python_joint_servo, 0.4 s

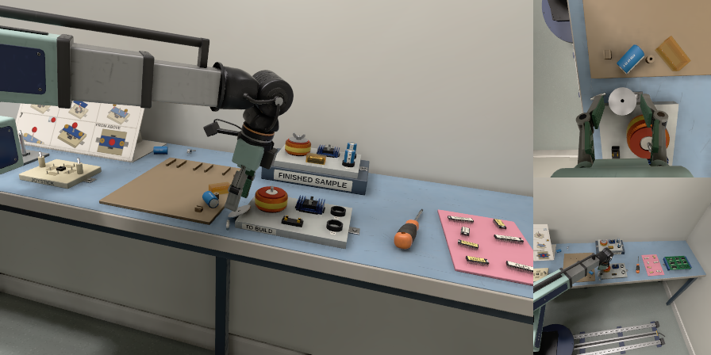R joints -38 83 92 92 8 -95 38, 500 391 45, -24 -1 -97, 0 100 -1, 58. Torso joints 699. Base. Camera 734 -294 388, -23 90 -38, 96 27 6
arm.servo_j([-0.661, 1.456, 0.092, 0.092, 0.143, -1.654, 0.657])
arm.gripper.move(0.058)
torso.move(0.699)
base.move(0.000, 0.000, 0.000)

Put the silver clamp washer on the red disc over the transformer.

arm.servo_j([-0.665, 1.426, 0.092, 0.092, 0.144, -1.625, 0.658])
